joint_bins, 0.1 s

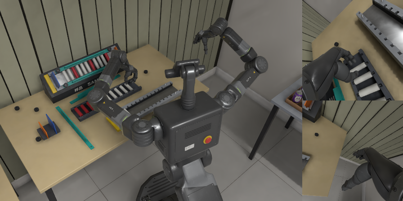R joints 120 71 -71 105 -94 94 -147, 474 -368 267, 0 0 -100, 100 0 0, 96, tips 15 -12 123, 21 106 124, 4 106 125, -13 107 122, -28 104 102. L joints 92 21 -70 71 90 -84 -29, 577 57 65, -6 22 -97, -21 95 23, 25, tips 15 -27 124, 24 -66 125, 6 -67 125, -10 -41 66, -22 -39 59. Torso joints 186. Base. Camera -657 584 1260, 61 -34 -71, -46 -89 3

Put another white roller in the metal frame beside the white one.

128 128 128 128 128 128 128 255 128 128 128 128 128 128 128 128 128 128 128 128 128 128 128 127 128 128 128 127 130 127 66 128 128 128 128 128 128 128 128 128 128 128 128 128 128 128 128 128 128 128
